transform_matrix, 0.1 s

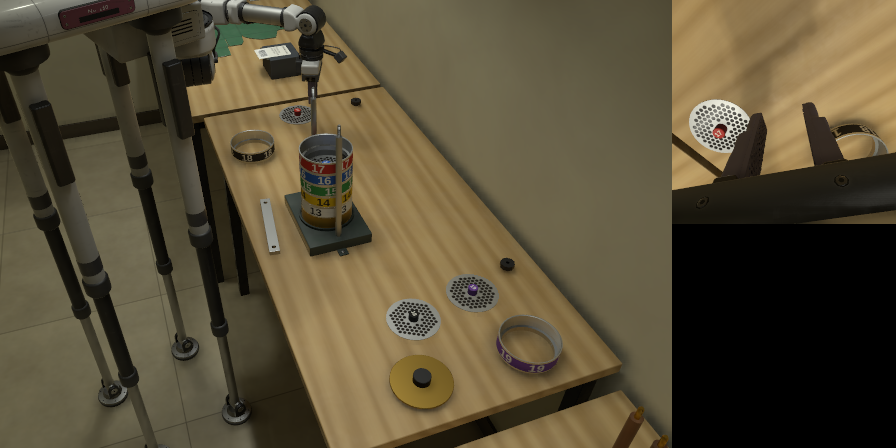R 610 7 144, 0 -1 -100, -70 -71 1, 35. Base. Camera -383 -1276 1034, 49 58 -65, 77 -64 0
matrix: 0.714 -0.700 -0.004 0.610 -0.700 -0.714 -0.009 0.007 0.003 0.009 -1.000 0.144; gripper: 0.035
base: 0.000 0.000 0.000

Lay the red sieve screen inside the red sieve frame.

matrix: 0.809 -0.588 0.001 0.626 -0.588 -0.809 -0.004 0.056 0.004 0.003 -1.000 0.119
